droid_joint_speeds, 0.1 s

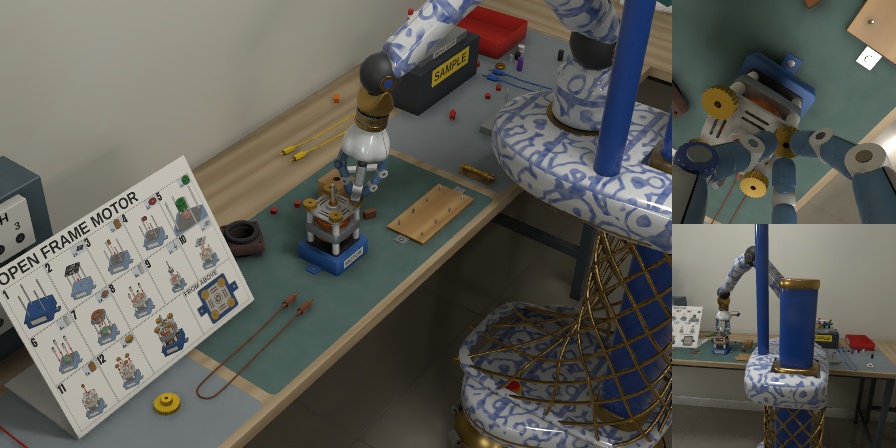R joints -76 37 -14 97 9 39 -122, 291 474 148, 11 11 -99, -99 -1 -11, 12, tips 0 -14 146, 12 7 146, -12 7 146. Torso joints 582. Base. Camera -622 1702 1257, 49 -62 -61, -79 -62 0

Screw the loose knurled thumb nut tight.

[-0.20, 0.11, -0.33, 0.02, 0.52, -0.07, 1.61, 0.91, 0.000, 0.000, 0.000, 0.000, 0.000, 0.000, 0.000, 0.000, 0.000, -0.001, 0.000, 0.000, 0.00]
